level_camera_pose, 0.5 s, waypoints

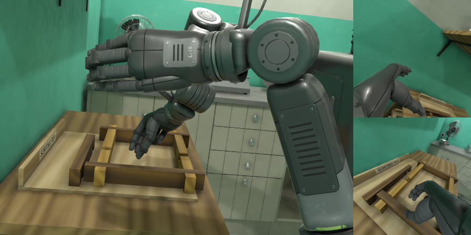R -64 312 947, -39 91 -12, -31 -1 95, 32, tips 15 23 124, 23 70 125, 7 70 125, -9 40 65, -21 39 60. L -55 56 568, -41 33 85, 91 5 41, 96, tips 15 12 123, 21 -106 124, 4 -106 125, -13 -107 122, -28 -104 102. Base. Camera 406, 3 22 97, 99 -11 0
R484578487461591488469499595032t500500500i500500500m500500500r500500500l500500500 L486514392459533585591505541096t500500500i500500500m500500500r500500500l500500500 B500500500

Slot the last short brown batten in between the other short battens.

R467578495475591468421499561033l501500499
